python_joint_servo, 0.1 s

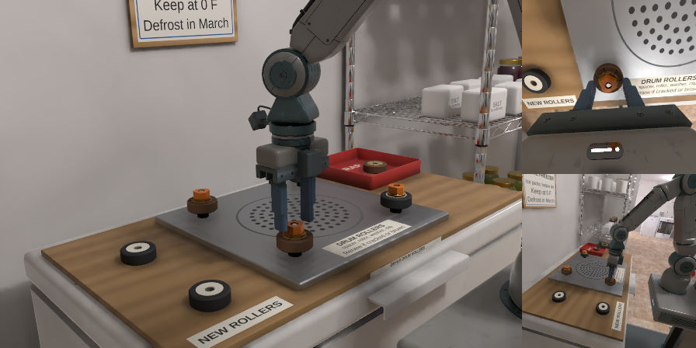R joints -5 14 16 126 -6 41 26, 419 130 87, 0 0 -100, 0 -100 0, 46. Torso joints 489. Camera -137 674 381, 73 -63 -27, -66 -75 -4
arm.servo_j([-0.090, 0.240, 0.288, 2.199, -0.101, 0.713, 0.445])
arm.gripper.move(0.046)
torso.move(0.489)

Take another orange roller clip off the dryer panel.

arm.servo_j([-0.094, 0.251, 0.285, 2.207, -0.108, 0.695, 0.453])
